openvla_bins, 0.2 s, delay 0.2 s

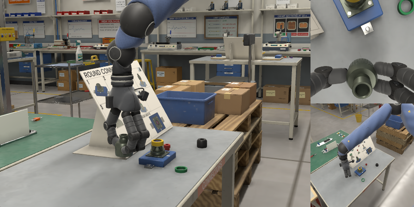R -84 126 1112, 2 98 18, 61 13 -78, 38, tips 0 -33 158, 15 27 160, -15 28 160. Camera 1246, -2 -98 -19

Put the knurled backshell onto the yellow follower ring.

136 124 127 127 74 118 39 128 128 128 128 128 128 128 128 128
